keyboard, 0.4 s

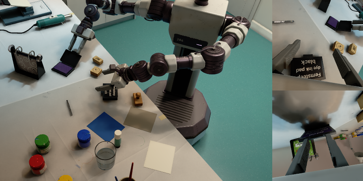R -259 939 1135, -37 58 -72, 89 0 -46, 43. L -94 924 917, -79 56 26, 22 -13 97, 91. Camera 1755, 5 73 68, 100 -7 0

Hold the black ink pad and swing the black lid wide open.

R> d3 r8 w5 L> d11 f14 s10 k6 q12 l8 x44
